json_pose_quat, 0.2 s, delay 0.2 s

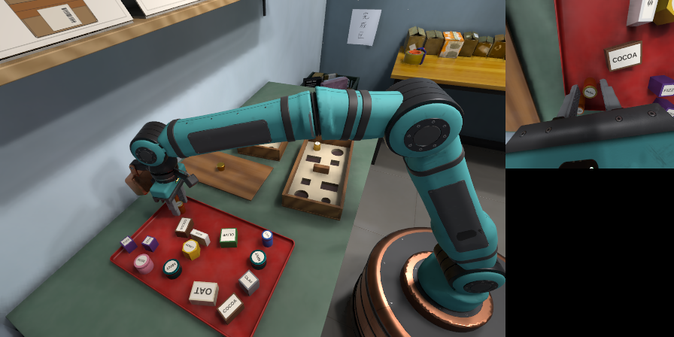R 922 73 33, 0 0 -100, 3 100 0, 38. Base. Camera 574 490 584, 20 -72 -66, -98 -20 -7
{"arm": {"position": [0.922, 0.073, 0.033], "rotation": [0.000, 0.014, 1.000, -0.002], "gripper": 0.038}, "base": [0.000, 0.000, 0.000]}

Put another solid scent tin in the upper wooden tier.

{"arm": {"position": [0.921, 0.074, 0.032], "gripper": 0.000}}
